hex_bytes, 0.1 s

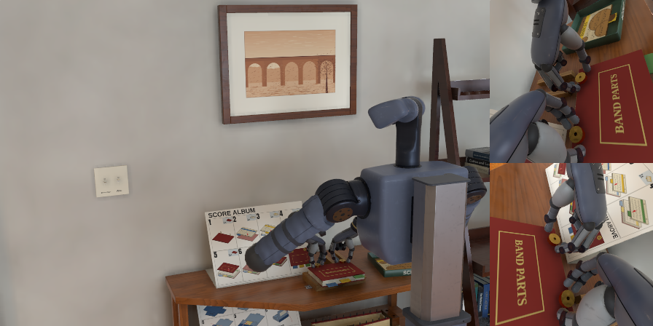R 361 816 1994, 1 100 0, -93 1 36, 31, tips 15 24 124, 24 69 126, 6 69 125, -10 40 66, -21 39 59. L 256 815 1961, 0 100 -1, -69 -1 -73, 30, tips 15 -24 124, 24 -69 126, 6 -69 125, -10 -39 63, -21 -39 58. Base. Camera 886, -1 20 98, 100 3 0

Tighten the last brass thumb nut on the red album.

8008008007FE7FD5F1AE58008008008008008008008008008008008008008008007FE8038008008055E3AEE8008008008008008008008008008018137FC800800800800800800
